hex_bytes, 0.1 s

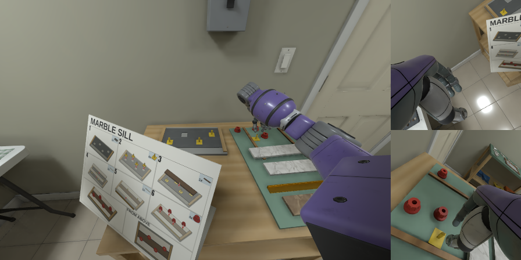R 319 391 534, 1 100 0, 100 -1 3, 9, tips 15 30 124, 15 64 125, 6 43 74, -10 40 66. L -498 44 135, 3 91 -42, 7 -42 -90, 30, tips 15 -24 125, 23 -69 125, 6 -69 125, -10 -40 66. Base. Head -33 36. Camera 467, 0 59 81, 100 0 0

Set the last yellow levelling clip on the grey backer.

8207FE87E80E8017F3E7F800800800800800800800800800800800800800800800800800800B0D800800800800800800800800800800800800800800800800800
